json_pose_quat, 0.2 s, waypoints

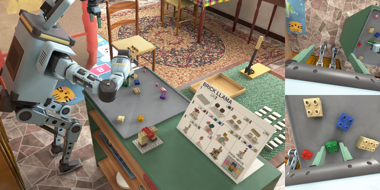R 449 -332 25, 0 0 -100, 32 -95 0, 43. L 432 17 317, 0 0 -100, 0 -100 0, 110. Base. Camera -220 -1573 1036, 43 66 -62, 84 -54 0
{"right": {"position": [0.449, -0.332, 0.025], "rotation": [0.001, -0.987, -0.162, -0.002], "gripper": 0.043}, "left": {"position": [0.432, 0.017, 0.317], "rotation": [0.000, 1.000, 0.000, 0.000], "gripper": 0.110}, "base": [0.000, 0.000, 0.000]}

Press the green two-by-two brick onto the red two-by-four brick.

{"right": {"gripper": 0.003}}
